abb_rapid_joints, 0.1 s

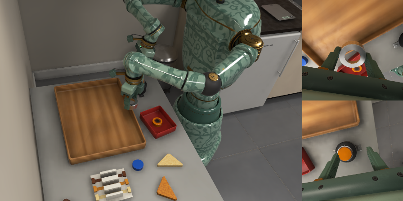R joints 103 15 -91 105 -138 111 -118, 471 -16 982, 26 -4 -96, -14 -99 0, 66. L joints 94 26 -77 69 -140 121 128, 604 181 978, 1 0 -100, -80 -60 -1, 58. Torso joints 290. Base. Camera 1060 978 1891, -41 -59 -70, -87 47 12
T_ROB_R: MoveAbsJ [102.9,15.4,-91.3,105.3,-138.0,110.9,-117.9], vmax, fine, tool0;
T_ROB_R: g_MoveTo 65.7;
T_ROB_L: MoveAbsJ [94.1,25.9,-76.9,69.4,-140.3,121.2,127.7], vmax, fine, tool0;
T_ROB_L: g_MoveTo 57.5;
Set_torso [289.8];
Set_base [0.0,0.0,0.0];

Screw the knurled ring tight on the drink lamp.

T_ROB_R: MoveAbsJ [103.7,24.3,-89.9,111.2,-138.0,113.1,-119.3], vmax, fine, tool0;
T_ROB_L: MoveAbsJ [92.4,24.9,-75.5,77.7,-141.7,123.7,138.6], vmax, fine, tool0;
T_ROB_L: g_MoveTo 34.9;
